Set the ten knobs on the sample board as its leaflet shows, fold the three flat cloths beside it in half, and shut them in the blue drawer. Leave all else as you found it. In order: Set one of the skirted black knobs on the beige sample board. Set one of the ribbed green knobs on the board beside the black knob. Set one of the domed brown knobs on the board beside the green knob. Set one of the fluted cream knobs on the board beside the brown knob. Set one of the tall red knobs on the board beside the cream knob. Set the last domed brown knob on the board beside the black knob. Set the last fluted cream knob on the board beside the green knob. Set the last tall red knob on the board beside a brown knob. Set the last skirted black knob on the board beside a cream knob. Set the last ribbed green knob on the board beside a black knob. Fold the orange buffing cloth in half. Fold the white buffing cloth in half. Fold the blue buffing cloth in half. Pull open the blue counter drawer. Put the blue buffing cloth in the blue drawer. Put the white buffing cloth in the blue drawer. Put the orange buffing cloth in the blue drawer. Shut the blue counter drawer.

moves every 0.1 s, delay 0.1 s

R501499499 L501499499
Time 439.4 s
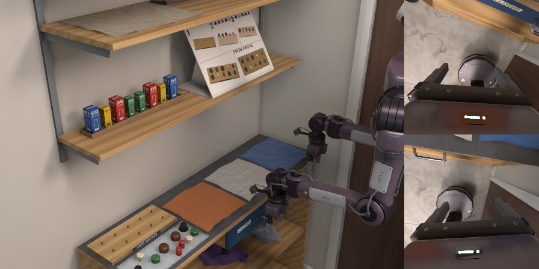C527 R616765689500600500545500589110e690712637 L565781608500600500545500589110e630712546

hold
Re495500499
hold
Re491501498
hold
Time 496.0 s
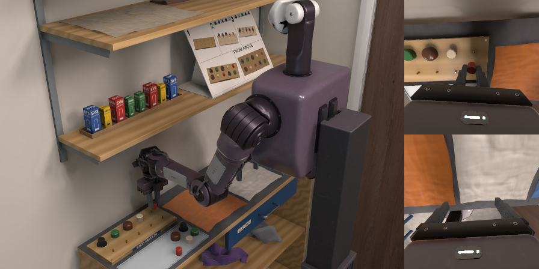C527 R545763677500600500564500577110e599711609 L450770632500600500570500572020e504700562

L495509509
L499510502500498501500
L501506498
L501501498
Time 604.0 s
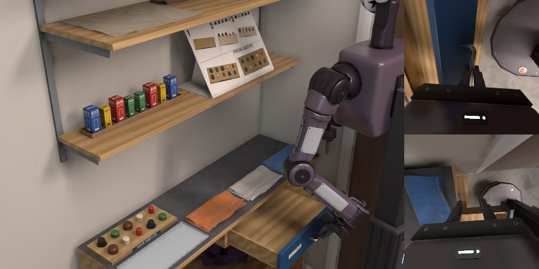C527 R634767732508599510577500437043e703711673 L617809633460585535565553446009e581709595

hold
L500499498499501501518
hold
hold
hold
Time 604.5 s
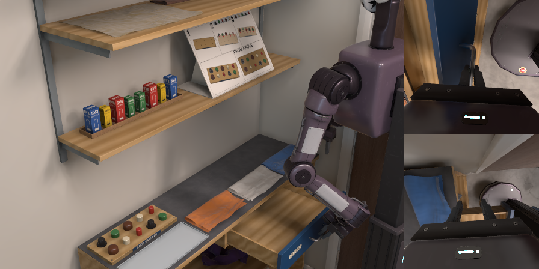C527 R634767732508599509577500437043e703711673 L617809633460585535565553446009e581709595

hold
L500500500
L500500501500500500500
hold
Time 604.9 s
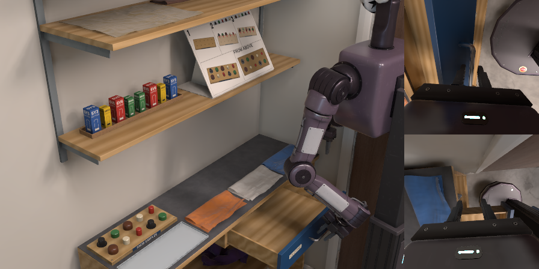C527 R634767732508599510577500437043e703710673 L617809633459585534565553445027e581709595

hold
hold
L502496497499500499500
L505491495498500498500
L507483494496500495500
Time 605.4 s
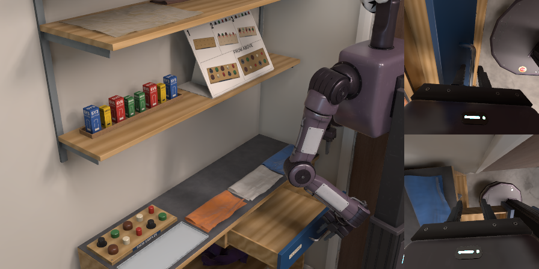C527 R634767732508599510577500437043e703711673 L618808632460586533566552445027e580709595

L508477494495500493503
L504473497494500492500
L501471500492500492505
L499471503492500492500
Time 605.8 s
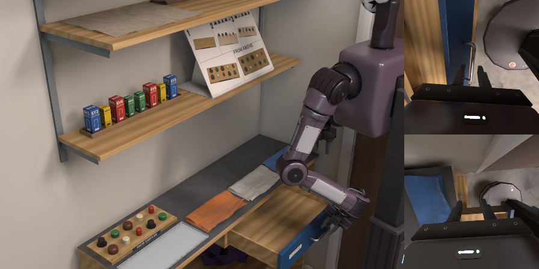C527 R634767732508599510577500437043e703711674 L620799631469591527570541442027e572706593

L499472504493500491500
L496475509494500492500
L493478514495500494504
L491482518496500496500
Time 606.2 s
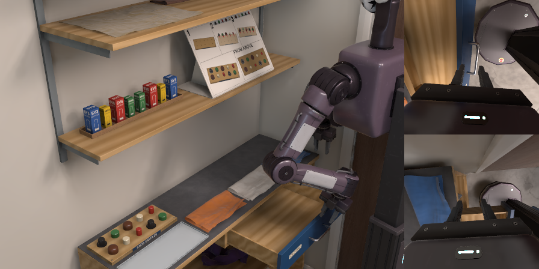C527 R634767732508599510577500437043e703711673 L619786633481597516574525438032e562700585

L490484521497500496500
L490484523497500496500
L489484523497500496504
L488485523497500497500
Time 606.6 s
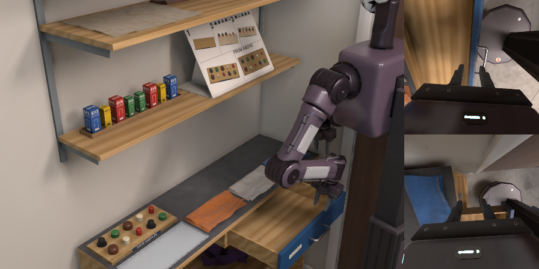C527 R634767732508599510577500437043e703711673 L614778644489599510576515436040e568698571

L488486523497500497500
L487488525
L487492525499499499500
L487496527
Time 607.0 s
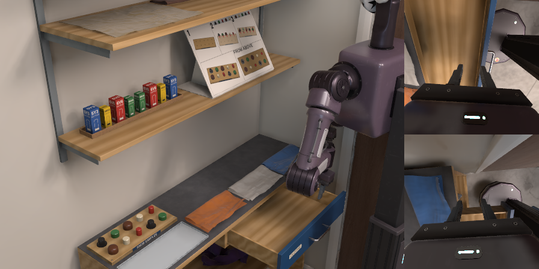C527 R634767731508599510577500437043e703711673 L608772654493600506576509436040e583702569

L488498528500500500500
L488498529
L488498529
L488498528
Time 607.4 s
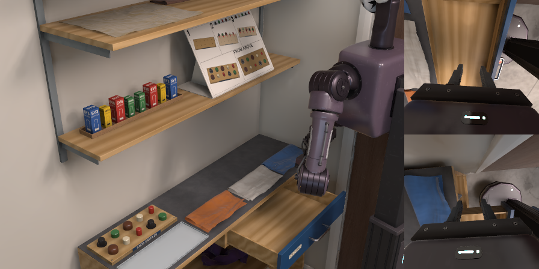C527 R634767732508599510577500437043e703711674 L603772666494600505576508436040e589706575

L489498526
L492498519
L495498512
hold
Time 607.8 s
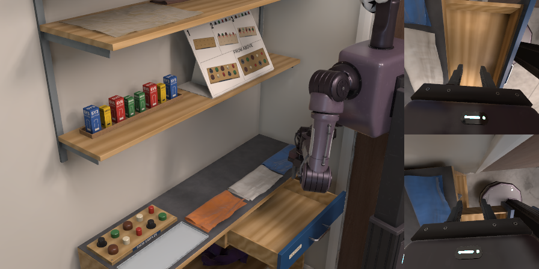C527 R634767732508599509577500437043e703710673 L598771677494600505576508436040e593710585

L500499501
hold
hold
R498500502 L499500503
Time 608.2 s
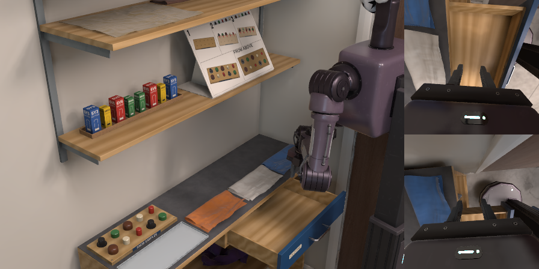C527 R634767732508599510577500437043e703710673 L598771678493600505576509436040e593710586

R495500506 L496500508500500499500
R490500513 L493499517
R487501518 L490499525500500498500
R485501521500501500500 L488499528
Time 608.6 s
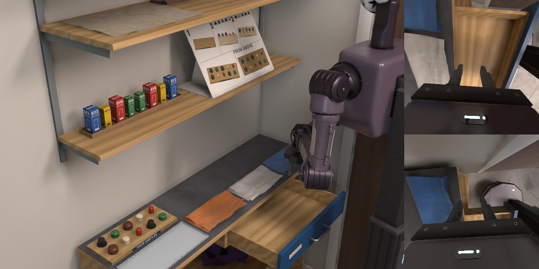C527 R630768737508599509577500437043e697711677 L595771686495600505576507436040e596711593

R485501521 L488499528500500498500
R485500519 L488499527
R486500517 L490499525501500499500
R492500510 L494499515501500499500
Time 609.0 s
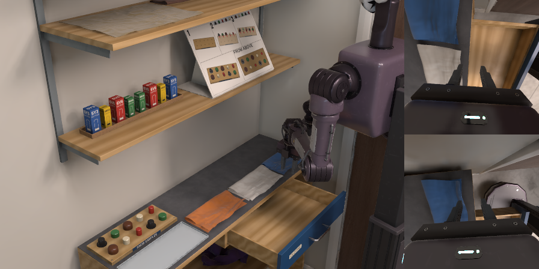C527 R623768746508599509577500436043e688711683 L589771699498600505577505436040e598712605

R498499502
L500499498
R501499498 Le495499504
hold
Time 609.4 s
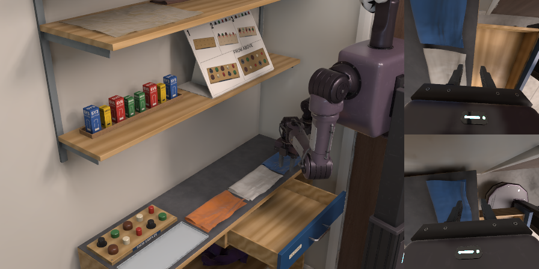C527 R623768747508599509577500436043e688711684 L589771700498600506576505436040e598712606

hold
R498500501 L498499502e496499510
R493500509 L495499513500500499500
R487501516 L490499523500500498500
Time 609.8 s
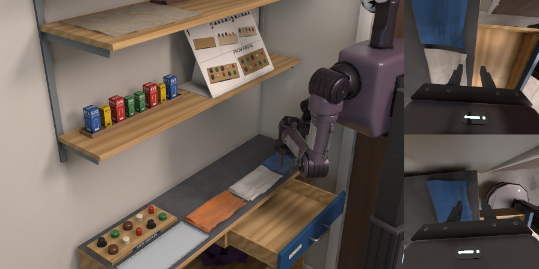C527 R621769749508599509577500436043e686711685 L588771702499600506576505436040e596711611

R484501520499500501500 L488499528500500498500
R484501521 L488499528500500498500
R485501520 L488498528500500498500
R485501518 L489498527
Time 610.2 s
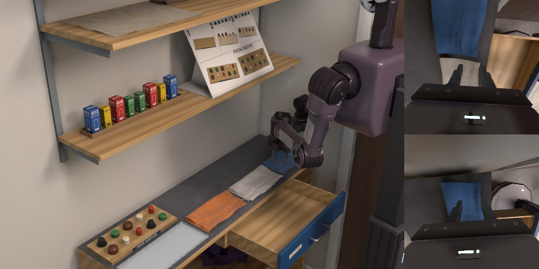C527 R615770757507599508577500436043e678709690 L583771714502600505577502436040e594709621

R485501518 L489498526501500498500
R485502519500500501500 L488500527e485483534
R486505519 L487504526500500499500e481479535
R487509518499500501500 L487508523
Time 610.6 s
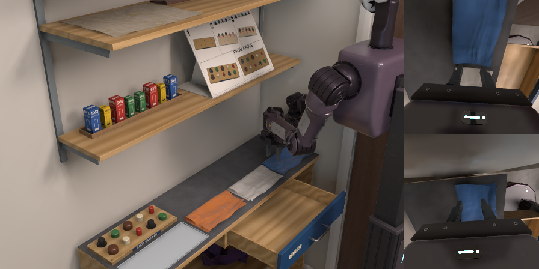C527 R607772767507599508577500436043e667704699 L576772728504600505576500436040e587701639

R491513514 L489513519
R494516508500500501500 L492516514
R498513502 L496514505501500500500
R500507498 L499509499
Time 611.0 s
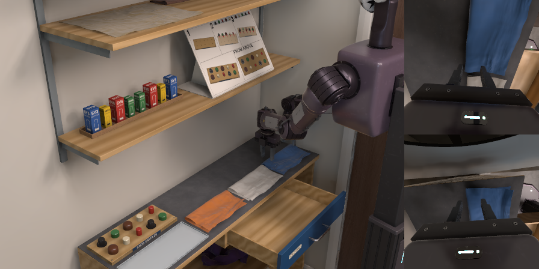C527 R604779772506600506577500436043e660699704 L572778735505600505577500436040e583694648

R501502498 L500504497
R501500498
hold
hold
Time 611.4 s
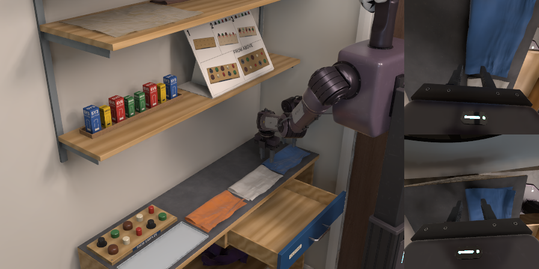C527 R604780772506600507577500436043e660699704 L572780734505600505576500436040e583693648

hold
hold
R501497498
L500498497
hold
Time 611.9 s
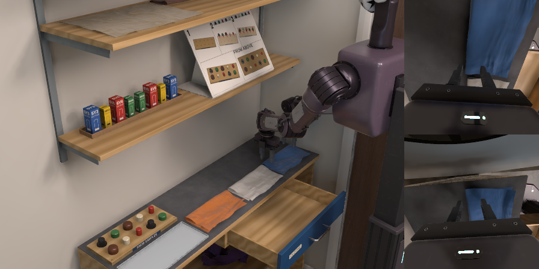C527 R604779772506600507577500436043e660699704 L572780734505600505576500436040e583694648

hold
hold
R500500499 L501499498
R501502498 L501501498
R501505498 L501505498
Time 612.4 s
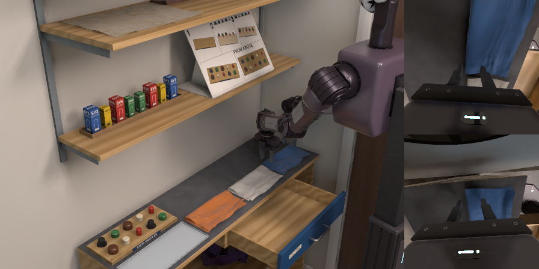C527 R604780772506600507577500436043e660699704 L572780734505600505576500436040e583694648

R501508498 L500507499
R501508498 L500509498
R501508498 L501508498
R501505498 L500505497
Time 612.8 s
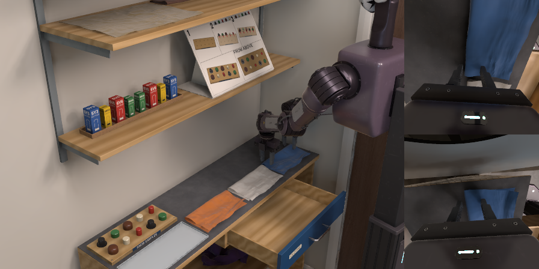C527 R604784772506600507577500436043e659698705 L572784734505600505576500436040e583691651

R501502498 L500503497
R501500498
hold
L500500497500500500503
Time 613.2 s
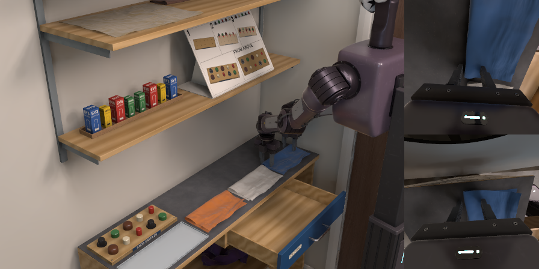C527 R604785771505600507577500436043e659698705 L572785734505600505576500436040e583690652

L501500497500500500503
hold
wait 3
R502499498500500500494 L501500496500500500494
R502499497500500500489 L502500495500500500489
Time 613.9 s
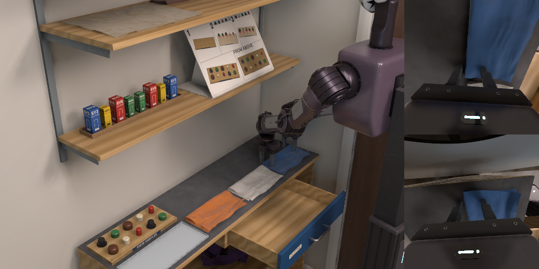C527 R604785771506600507577500436043e659698705 L572785734505600505576500436043e583691651

R503499496 L503500495
R503499496500500500484 L504500495500500500484
R503499497 L503500495
R502500498500500500495 L502500496500500500495
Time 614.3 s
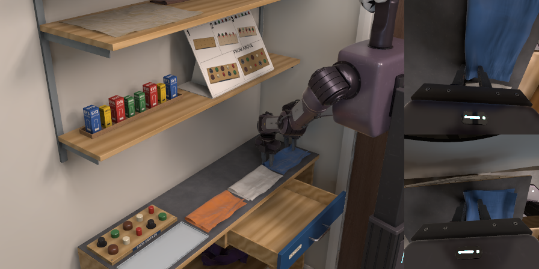C527 R605785770506600506577500436027e660699704 L574785733505600505576500435027e584692650

R502500498 L502500495
R502499497501500500495 L502500495500500500495
R503499497 L503500495
R503500497500500500495 L502500495500500500495
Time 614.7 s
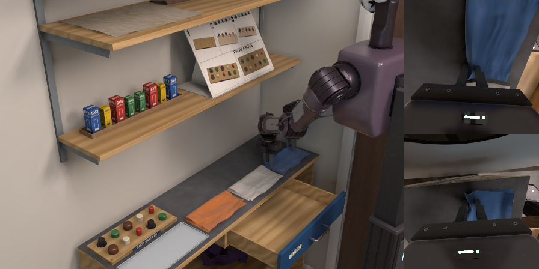C527 R606785770506600507577500436017e661700703 L574785733505600505576500435017e584693649

R503500496 L502500495
R503500496500500500494 L502500496500500500494
R504499496500500500494 L503500495500500500494
R503500497 L503500496
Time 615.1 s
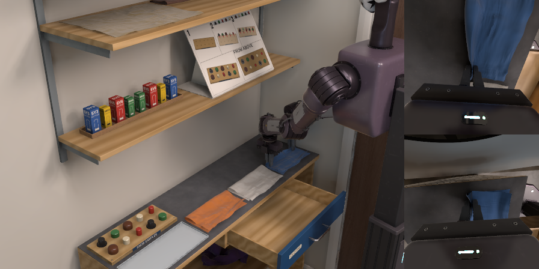C527 R607785769506600506577500436004e663701701 L575785732505600505576500435003e584695647

hold
hold
hold
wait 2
R502496497501500500500 L502497496501500500500
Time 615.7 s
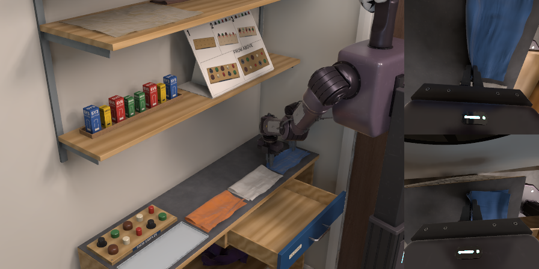C527 R608785769505600507577500436004e663701701 L576785731505600505576500435003e584695646

R503492497501500501500 L503493496501500501500
R503485496502500503500 L504485495502500502500
R505479494503500503500 L505479494503500503500
R507478493503500503500 L507478492503500504500
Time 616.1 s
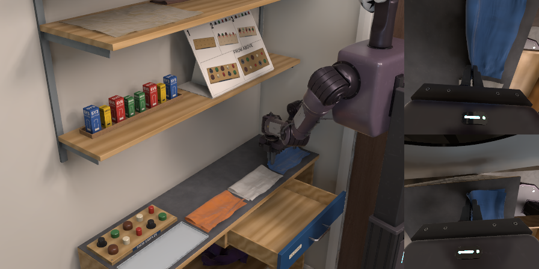C527 R609779767502600509577504436004e668705696 L577780730502600508576504436003e586700639

R509479492503500503500 L508479491503500503500
R510480491503500503500 L509480491502500503500
R510481491503500503500 L510481490502500503500
R511483489502500503500 L511483489502500503500
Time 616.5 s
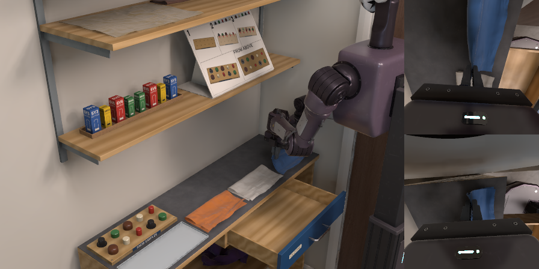C527 R613771764498599513576510436004e674708691 L581772727497599512576510436003e587704633

R512485487502500502500 L512485487502500503500
R512487486502500502500 L512487485502500502500
R513488485502500502500 L513488484502500502500
R513489484502500502500 L513489484502500502500
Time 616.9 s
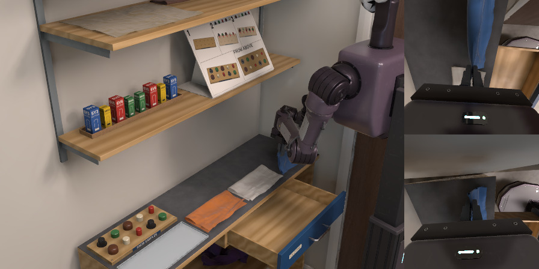C527 R619765758493598517576516437004e684711681 L587765720493599515575516436003e589708623

R513490484502500502500 L512490484502500502500
R511493482 L510493482501500502500
R508496479500500501500 L508496479
R506498478 L506499478
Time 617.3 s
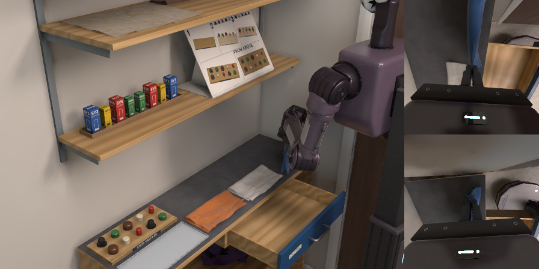C527 R624762751491598518575519437004e689712676 L592761714490598517575519437003e589710617

R505500477 L506501477
R506501476 L505501476
R506501476499500501500 L505501476499499501500
R506501476 L506501476
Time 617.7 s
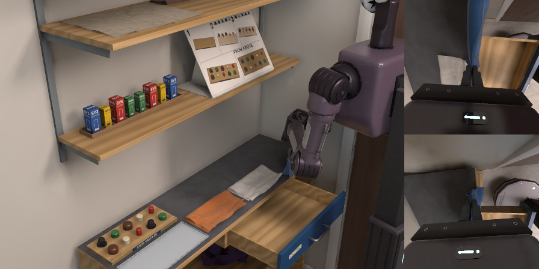C527 R626762741490598518575519437004e696711670 L594762704490598517575519437003e589711607

R505501476 L506501476
R504501477 L505502476
R503501477499500500500 L503502476
R501503476 L500502477499500500500
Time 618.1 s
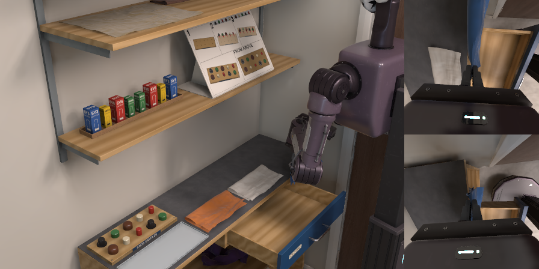C527 R628762731490598517575519437004e703710665 L597763693489598516575519437003e588711598

R498504476499500500500 L498503477498500500500
R497503477498500500500 L497504476498500500500
R497504476 L497504476498500500500
R497504476498500500500 L496504476
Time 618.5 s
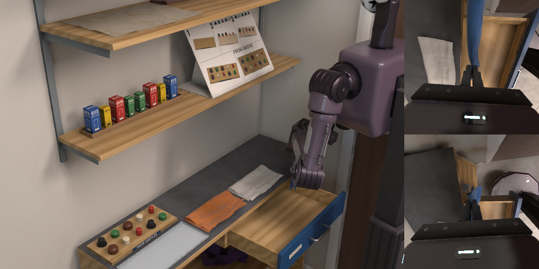C527 R627764720490598515575517436004e709708663 L596764682489598514575517436003e588709587

R497503476 L496504476499500499500
R497503476499500499500 L497504476498500499500
R497504476498499499500 L497504476
R497504477 L497504477499500500500
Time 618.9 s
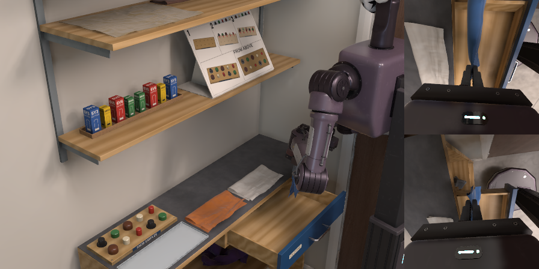C527 R626766709491599512576515436004e712708665 L594766672490599512575515436003e588707577

R497504476498500500500 L496504476498500500500
R497504477 L497504476
R497504477499500500500 L497504477499499500500
R498504477498500499500 L498505477498499499500
